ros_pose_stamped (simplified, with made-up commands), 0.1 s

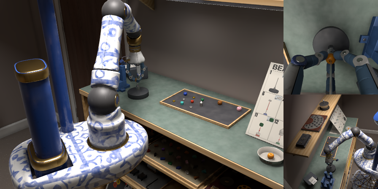R 364 388 93, 0 0 -100, 18 98 0, 15, tips 0 -15 146, 13 7 146, -14 8 146. Base. Camera -231 -987 694, 37 83 -42, 90 -43 -5
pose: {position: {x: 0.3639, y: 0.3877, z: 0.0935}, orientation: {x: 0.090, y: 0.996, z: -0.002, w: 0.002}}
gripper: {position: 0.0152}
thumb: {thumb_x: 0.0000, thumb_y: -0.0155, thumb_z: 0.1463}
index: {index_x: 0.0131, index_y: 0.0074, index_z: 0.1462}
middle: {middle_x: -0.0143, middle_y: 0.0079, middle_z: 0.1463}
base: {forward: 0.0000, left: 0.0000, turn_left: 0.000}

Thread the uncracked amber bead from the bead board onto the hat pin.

pose: {position: {x: 0.3641, y: 0.3880, z: 0.0931}, orientation: {x: 0.090, y: 0.996, z: -0.001, w: 0.002}}
gripper: {position: 0.0003}
thumb: {thumb_x: 0.0000, thumb_y: -0.0115, thumb_z: 0.1444}
index: {index_x: 0.0081, index_y: 0.0044, index_z: 0.1432}
middle: {middle_x: -0.0083, middle_y: 0.0048, middle_z: 0.1433}
